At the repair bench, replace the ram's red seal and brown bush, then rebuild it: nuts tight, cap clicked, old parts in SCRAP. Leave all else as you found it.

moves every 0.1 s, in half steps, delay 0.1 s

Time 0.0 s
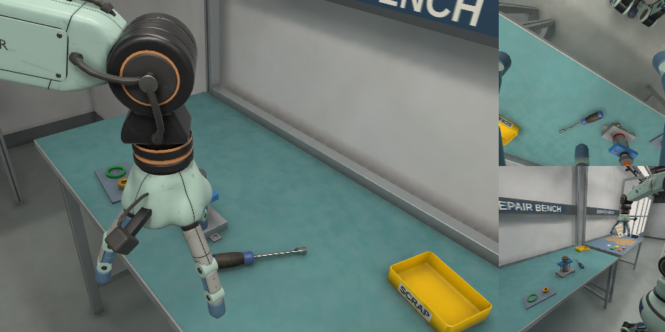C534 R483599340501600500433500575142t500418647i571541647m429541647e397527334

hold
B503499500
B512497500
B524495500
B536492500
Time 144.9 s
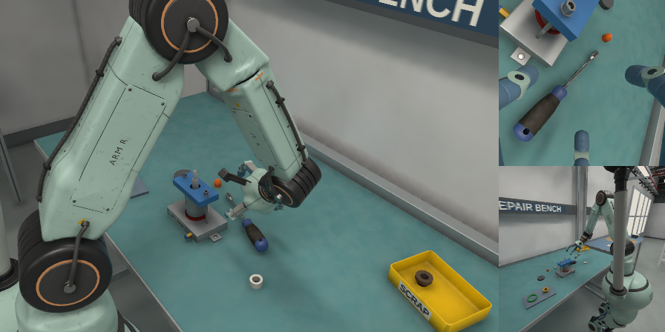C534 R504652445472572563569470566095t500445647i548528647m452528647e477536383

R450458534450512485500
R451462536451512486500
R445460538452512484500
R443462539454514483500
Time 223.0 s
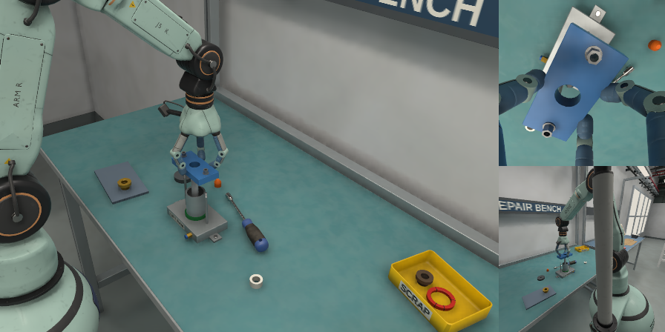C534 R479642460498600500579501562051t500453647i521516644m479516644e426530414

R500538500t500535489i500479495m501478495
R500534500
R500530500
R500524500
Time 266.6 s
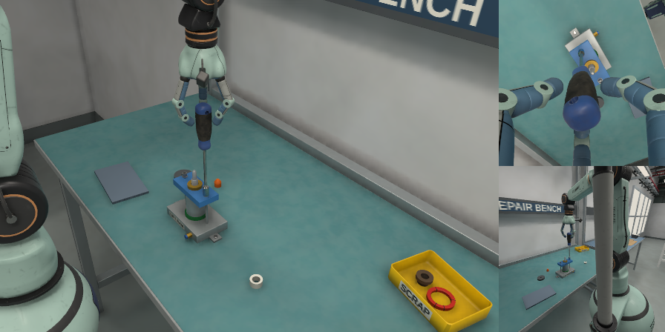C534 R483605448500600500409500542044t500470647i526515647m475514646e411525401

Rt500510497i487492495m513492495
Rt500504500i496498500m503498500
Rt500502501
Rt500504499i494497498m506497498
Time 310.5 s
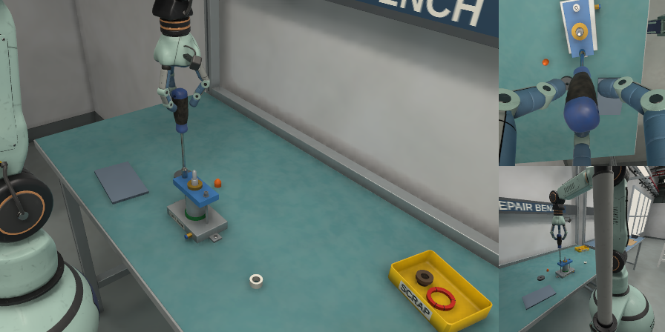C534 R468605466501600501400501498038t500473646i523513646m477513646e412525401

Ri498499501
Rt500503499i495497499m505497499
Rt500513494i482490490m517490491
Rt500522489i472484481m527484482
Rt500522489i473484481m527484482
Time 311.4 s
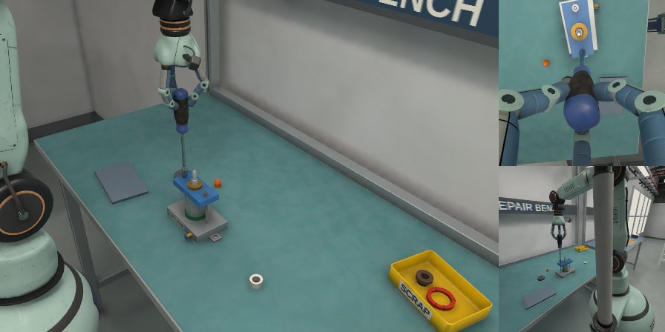C534 R468605466501600501400501505026t500478645i518510645m482511645e412525401

R500500500500602500500
R500498500500606500500
R500498500500606500500
R500500500500606500500
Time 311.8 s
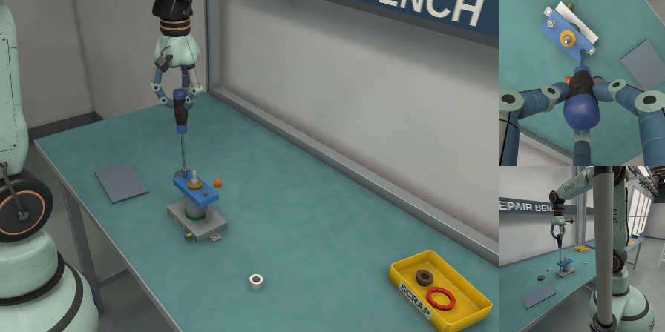C534 R468605466501600501431500572026t500478645i518510645m482511645e412525402

R500500500500608500500
R500498500502608499500
R500498500502606499500
R500498500500606500500
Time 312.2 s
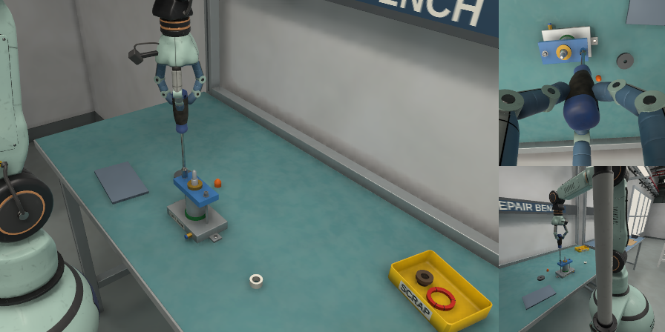C534 R468605466501600501504499600026t500478645i518510645m482511645e412525402

R500500500500606500500
R500500500502608499500
R500498500502608499500
R500498500500606500500
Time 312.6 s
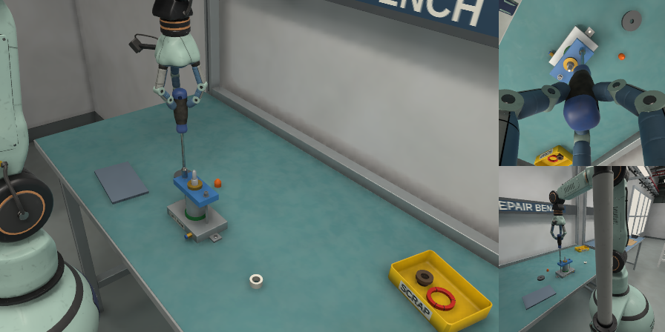C534 R468605466501600501574499567026t500478645i518510645m482511645e412525402

R500498500500606500500
R500498500502608499500
R502498499502606499500
R501498497500606500500
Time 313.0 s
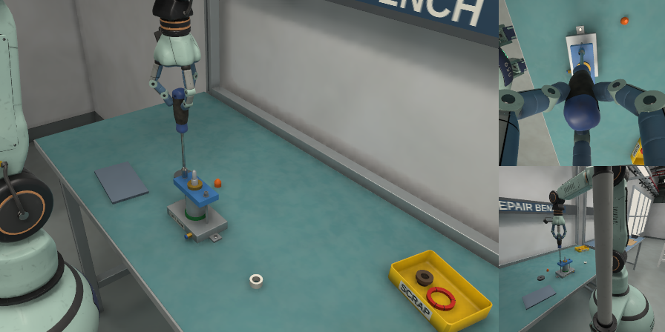C534 R468605466500600501600500494026t500478645i518510645m482511645e412525402

R500498500500606500500
R500498500500606500500
R500498500499606498500
R500498500499608498500
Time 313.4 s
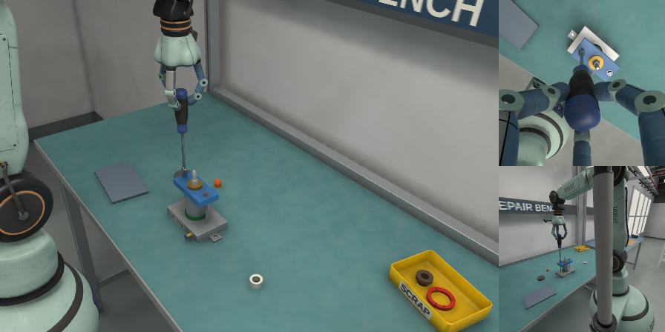C534 R468605466500600501565501424026t500478645i518510645m482511645e412525402

R500498500500608500500
R499498498500608500500
R499498498500606500500
R500498500500598500500t500520490i473486482
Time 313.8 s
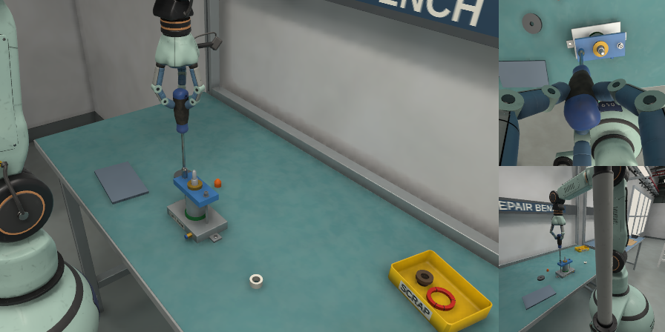C534 R468605466500600501491501400026t500478645i518510645m482511645e412525402

R500498500500562500500
R500498500499524498500
hold
hold
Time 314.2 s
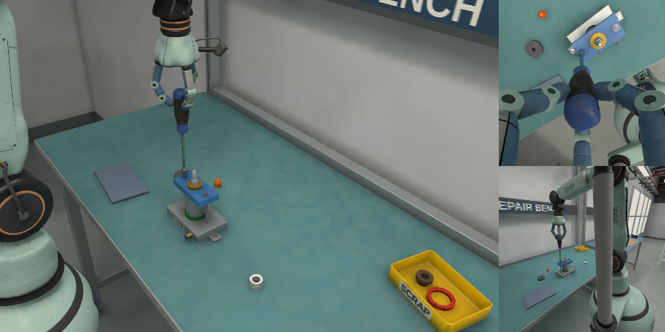C534 R468605466501600501455501411026t500478645i518510645m482511645e412525401

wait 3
Ri472487482
hold
hold
Rt500510496i485493493m514491493
Rt500499500i500499500m501500500
Rt500498500i502501500m498501500
Rt500496500i503502500m497502500
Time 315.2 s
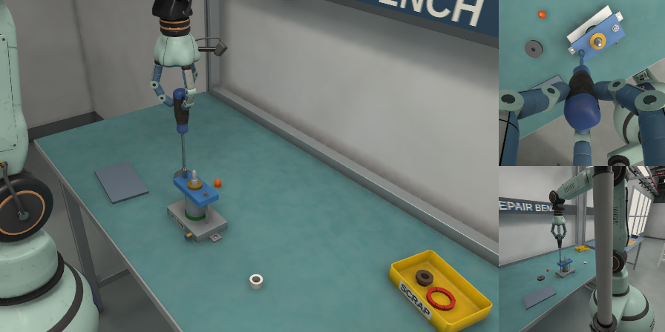C534 R468605466501600501455501411028t500477645i519510646m482511645e412525401

Rm497501500
Rm498501500
Rt500499500i503502500m497501500
Rt500498501i503503501m497501501
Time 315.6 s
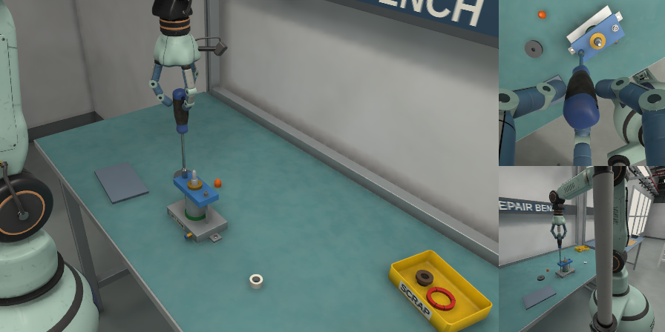C534 R468605466501600501455501411035t500474645i522511646m479513645e412525401

Rt500497501i503503501m497501501
R500500500499500503500m497501501
R500500500499478503500
R500500500500438500500
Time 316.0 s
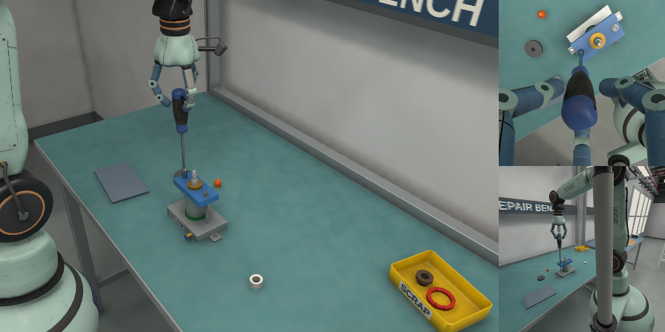C534 R468605466500600501455501411042t500471646i525514646m475514646e412525402

R500500500500408500500
R500500500500398500500i501500500
R500500500500398500500
R500500500500396500500
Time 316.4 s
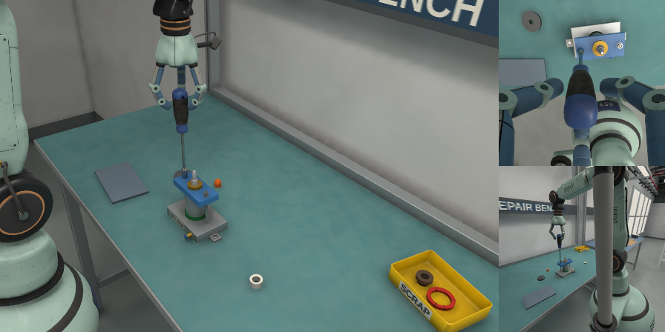C534 R468605466500600500513500401043t500471646i525515647m474515646e412525402

R500500500501398502500
R500500500501398502500
R502500499500398500500
R500500500500398500500
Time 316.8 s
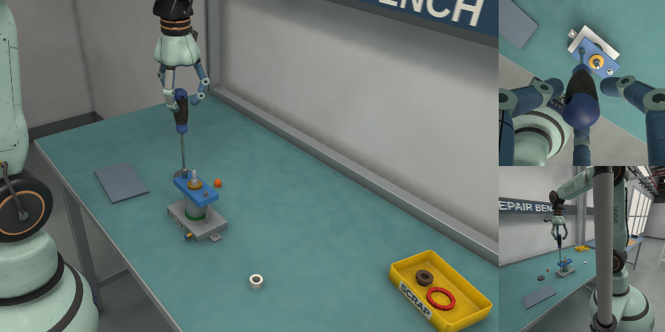C534 R468605466500600501578500438043t500471646i526515647m474515646e412525402

R500500500500396500500
R500500500500398500500
R500500500501398502500
R500500500501396502500
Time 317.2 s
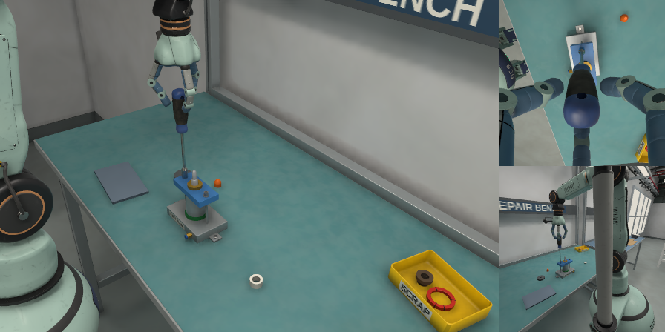C534 R468605466501600501600499500043t500471646i526515647m474515646e412525402

R500500500500398500500
R500500500500398500500
R500500500500398500500
R500500500500398500500
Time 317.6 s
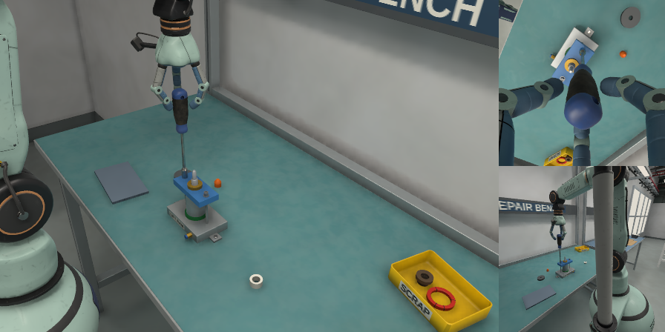C534 R468605466500600501565499576043t500471646i526515647m474515646e412525402

R500500500500398500500
R500500500500398500500
R500500500500420500500
R500500500500460500500
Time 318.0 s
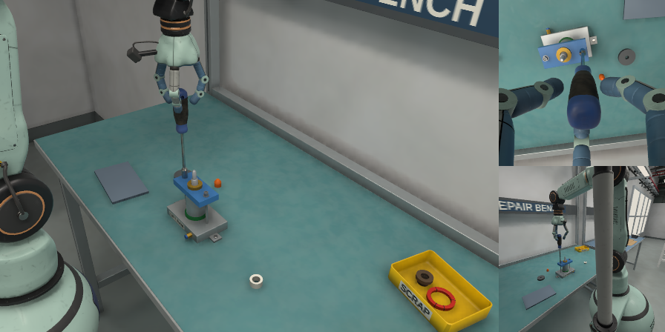C534 R468605466500600501495499600043t500471646i526515647m474515646e412525402

hold
hold
hold
hold
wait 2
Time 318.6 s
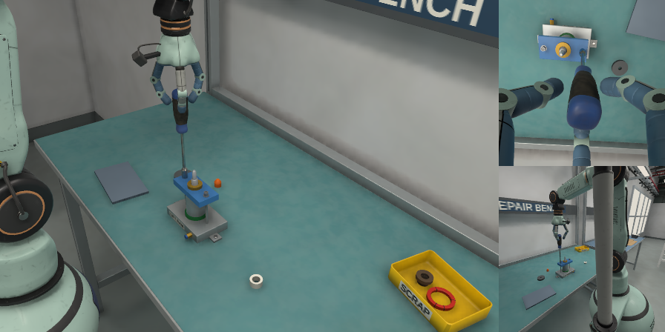C534 R468605466500600501477499597043t500471646i526515647m474515646e412525402

R500502500
hold
R500500500
hold
Rt500511500i490494500m510495500
hold
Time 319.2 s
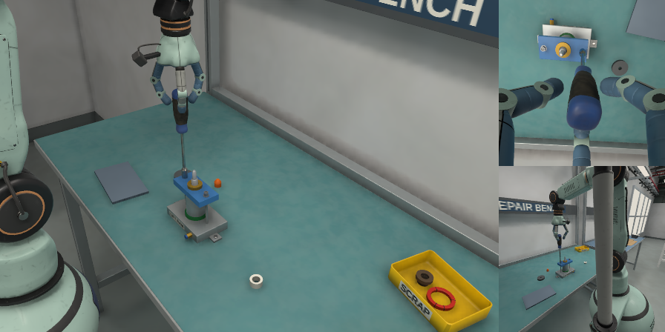C534 R468605466500600501477499597043t500471646i526514647m474515646e412525402

Rt500508500i493496500m507496500
Rt500504498i492496496m508496496
Rt500513493i480490488m519489489
Rt500522487i470484479m529484480
Rt500522487i470484479m530484479
Rm530485480
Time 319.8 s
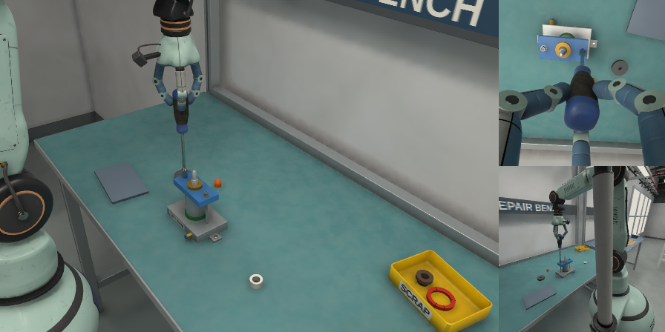C534 R468605466500600501477499597026t500481645i519510646m481510646e412525402

Ri471484480
hold
R500498500500524500500t500520489
R500498500500570500500
R500500500500576500500
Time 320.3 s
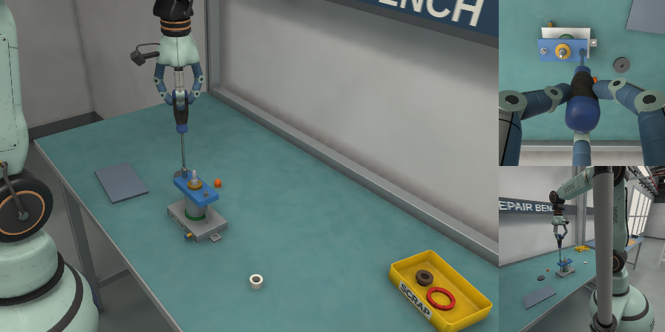C534 R468605466500600501491499600026t500481645i520509646m482511646e412525402

R500500500498542501500i469487480m527483481
hold
hold
R500498500499544498500i467489480m525482482
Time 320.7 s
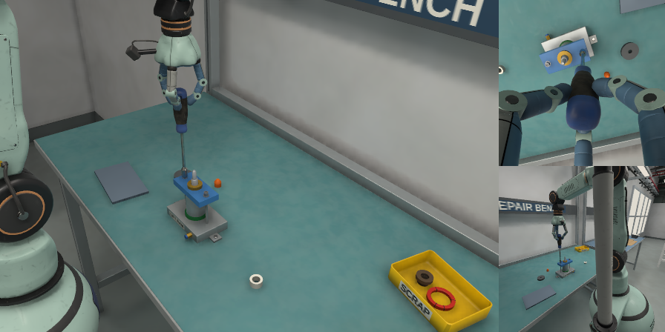C534 R468605466500600500519500598026t500481645i521508646m484512645e412525402

R500498500499582498500
R500498500500562500500
R500498500500524500500
Ri466490480m525481482
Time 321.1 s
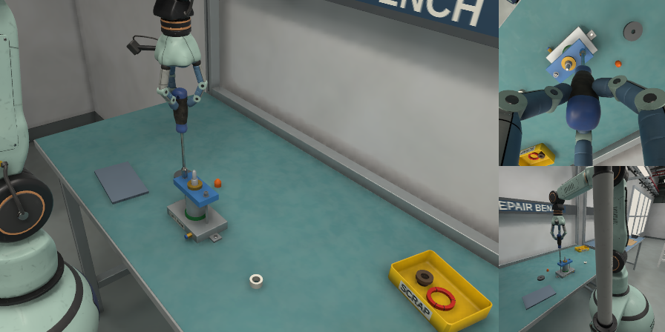C534 R468605466500600500555500584026t500481645i521508646m484512645e412525402

hold
hold
R501498497500502500500i466491479m524480481
R501498497500526500500
